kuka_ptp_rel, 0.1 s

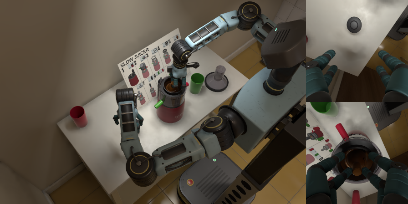R joints 105 3 -108 86 -73 74 110, 426 65 282, -1 1 -100, -85 52 1, 45, tips 19 -31 131, 19 31 131, -19 17 131, -19 -17 131. L joints 55 77 -62 111 -100 87 -121, 423 362 232, 0 0 -100, -89 -45 0, 85, tips 18 50 131, 19 -51 131, -19 -51 131, -19 51 131. Torso joints 788. Base. Camera -80 660 1337, 40 -35 -85, -65 -76 1

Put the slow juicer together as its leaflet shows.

R: PTP_REL {A1 -0.02, A2 -0.02, A3 0.01, A4 -0.06, A5 0.00, A6 0.02, A7 -0.03}
R: GRIP(50.5)
R: SET_thumb({thumb_x 0.0, thumb_y -2.4, thumb_z 0.0})
R: SET_index({index_x 0.0, index_y 3.2, index_z 0.0})
R: SET_middle({middle_x 0.0, middle_y 2.8, middle_z 0.1})
R: SET_ring({ring_x 0.0, ring_y -2.5, ring_z 0.5})
L: PTP_REL {A1 0.00, A2 -0.03, A3 0.00, A4 -0.05, A5 0.00, A6 0.01, A7 -0.02}
L: GRIP(66.4)
L: SET_thumb({thumb_x 0.0, thumb_y -4.3, thumb_z 0.1})
L: SET_index({index_x 0.0, index_y 3.8, index_z 0.1})
L: SET_middle({middle_x 0.0, middle_y 3.8, middle_z 0.1})
L: SET_ring({ring_x 0.0, ring_y -3.6, ring_z 0.1})
